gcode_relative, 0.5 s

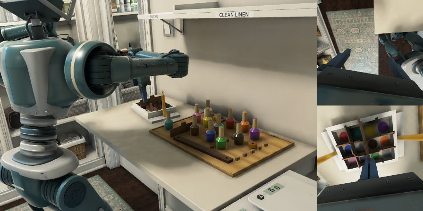R 469 -78 73, 3 -9 -100, -52 -85 6, 2. L 290 282 231, 0 0 -100, -64 -77 0, 110. Base. Camera -594 -876 483, 78 53 -32, 54 -84 -8

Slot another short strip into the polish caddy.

T1 G91 G1 X2.2 Y-1.6 Z-1.1 A2.7 B-1.8 C-0.5 S0.2
